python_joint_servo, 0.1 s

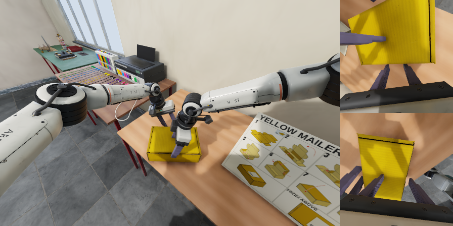R joints 105 16 -122 97 -76 50 -16, 448 -6 100, 4 21 -98, -100 1 -4, 90. L joints 88 8 -114 49 -57 59 31, 595 13 68, 0 -34 -94, 0 94 -34, 50. Torso joints 398. Base. Camera 153 3 573, 74 3 -67, 4 -100 0
right.servo_j([1.837, 0.276, -2.126, 1.698, -1.326, 0.864, -0.286])
right.gripper.move(0.090)
left.servo_j([1.541, 0.136, -1.991, 0.850, -0.989, 1.031, 0.539])
left.gripper.move(0.050)
torso.move(0.398)
base.move(0.000, 0.000, 0.000)

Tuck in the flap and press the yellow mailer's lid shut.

right.servo_j([1.809, 0.270, -2.119, 1.669, -1.298, 0.879, -0.316])
left.servo_j([1.540, 0.135, -1.990, 0.846, -0.989, 1.033, 0.536])
